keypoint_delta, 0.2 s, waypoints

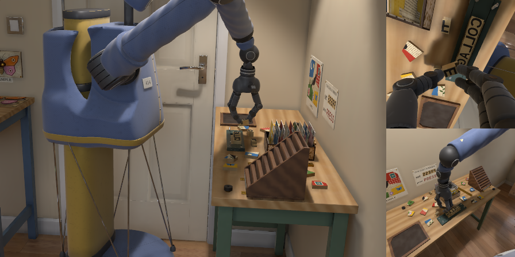R 225 504 1917, -1 100 9, -99 1 -17, 24, tips 0 -25 177, 15 21 180, -15 21 178. Base. Camera 1414, 1 28 96, 100 -3 0

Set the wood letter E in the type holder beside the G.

R484503501496498499525498521t500504501i500495499m500500500 B500500500
